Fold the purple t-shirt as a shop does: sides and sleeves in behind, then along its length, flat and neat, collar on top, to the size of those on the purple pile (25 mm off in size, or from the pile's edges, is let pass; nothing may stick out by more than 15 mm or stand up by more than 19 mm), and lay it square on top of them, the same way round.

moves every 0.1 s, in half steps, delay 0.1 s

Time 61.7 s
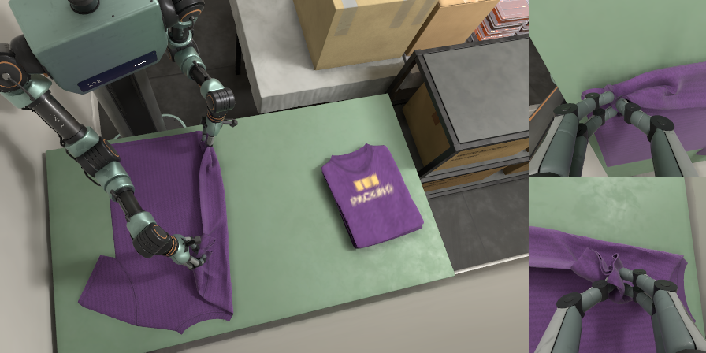C570 R474816296550586497524483404001t500491644i512509645m488509645e398776362 L474828401477596484507486401000t500506645i512487645m488493647e448791476

R513500500512508483500 L493500500
R513502500512508483500 L493500500500498503500
R513502500512508483500 L494502502
R514500502512508483500 L496502501501498502500
R514500502512510483500 L494502502501498502500
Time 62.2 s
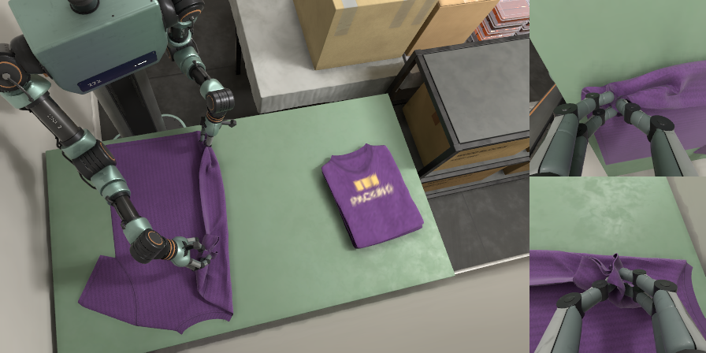C570 R478816296563578502515491402001t500491644i512509645m488509645e395777360 L473829401475596484509486401000t500506645i512487645m488493647e447791476

R513500500511510484500 L493500500500498503500
R511502502509508486500
R510500503509506486500 L496500501
R508500501508506487500i500498499 L496502501500498500500
R506500501507506490500
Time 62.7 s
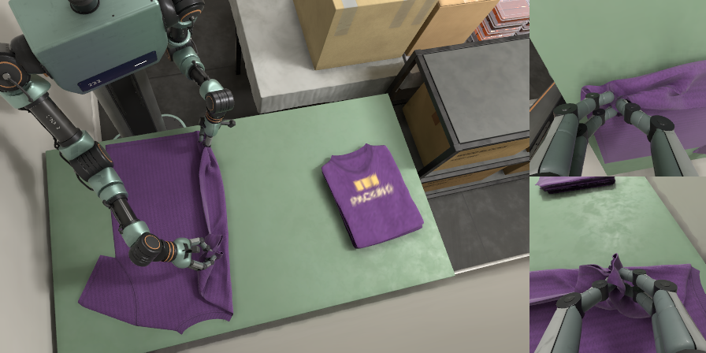C570 R481817296572570504508498400001t500491644i512509645m488509645e394777359 L472829401474595484510486401000t500506645i512487645m488493647e446791476

hold
hold
hold
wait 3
R504490502500498500500
R510480503500494497500
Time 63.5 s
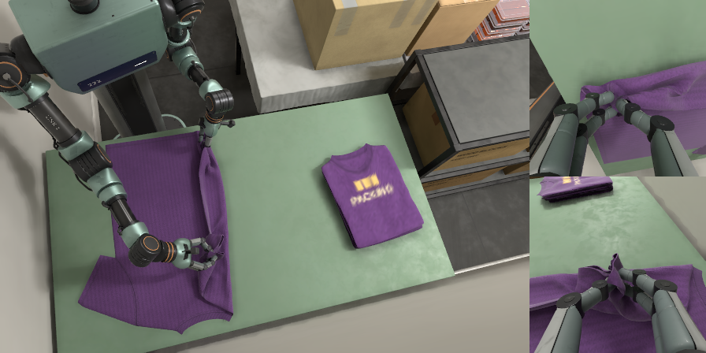C570 R482817296574567504506500400001t500491644i512509645m488509645e393778359 L471829401474595484511486402000t500506645i512487645m488493647e445791476

R512476503500492497500
R512476503502492499500
R516474505502492499500
R518474504500492497500
R519476505500492497500
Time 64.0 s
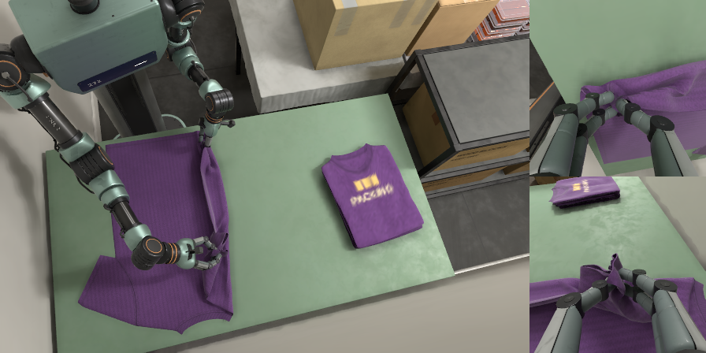C570 R486811297575566510512501401001t500491644i512509645m488509645e396774356 L471829401474595484511486402000t500506645i512487645m488493647e445791476

R519478505500494497500
R521482504502494499500
R524484505502494499500
R524488505
R524494505
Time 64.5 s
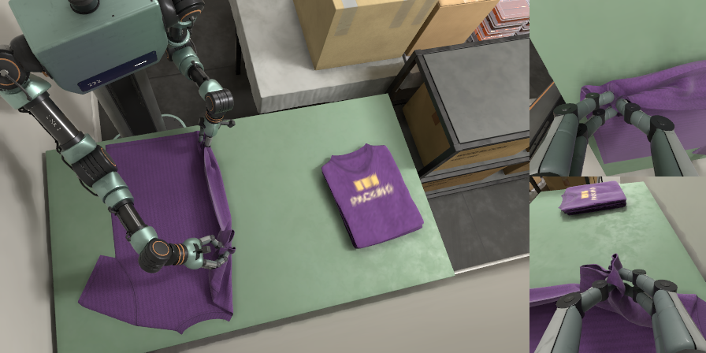C570 R493806298575564515518502402001t500491644i512509645m488509645e400768352 L471829401474595484511486402000t500506645i512487645m488493647e445791476

R522500503
R522502503t500503499
R522506503
R524510502
R521512501
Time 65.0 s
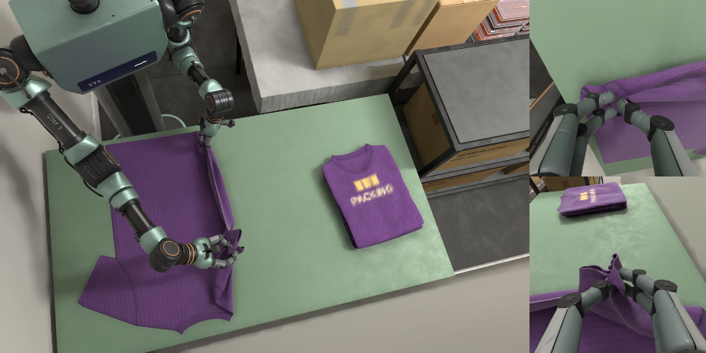C570 R499808298575564515518502402000t500491644i512509645m488509645e404765351 L471829401474595484511486402000t500506645i512487645m488493647e445791476

R520514503
R518516501
R518516501
R517516502499500498500
R511514504
